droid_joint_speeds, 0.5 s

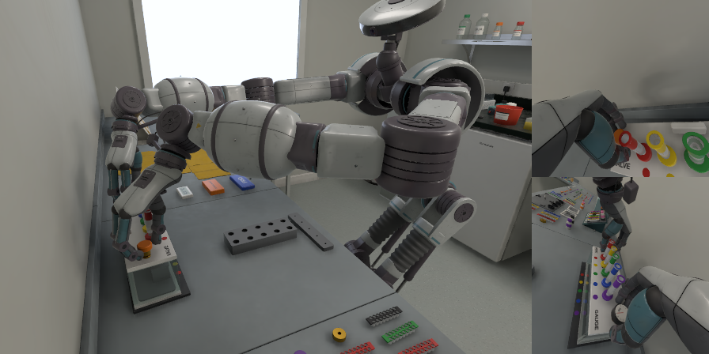R joints 114 -6 -75 26 103 -69 -52, 942 194 151, 0 1 -100, 19 98 1, 45, tips 21 25 153, 33 91 155, 10 90 154. L joints 117 54 -89 88 52 -86 85, 864 432 148, 1 1 -100, -65 -76 -1, 34, tips 22 -31 153, 34 -85 155, 9 -86 154. Torso joints 427. Base. Camera 704 1020 544, -15 -90 -40, -99 16 1

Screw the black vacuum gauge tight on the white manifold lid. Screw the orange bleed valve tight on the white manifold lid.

[0.00, 0.00, 0.01, -0.01, 0.00, 0.00, -0.02, 0.72, 0.000, 0.011, 0.000, 0.000, -0.018, -0.001, 0.000, -0.012, 0.000, 0.00, 0.00, 0.00, 0.00, 0.00, 0.00, 0.00, 0.80, 0.000, -0.011, 0.000, 0.000, 0.012, 0.000, 0.000, 0.009, 0.000, 0.000, 0.000, 0.000, 0.000]
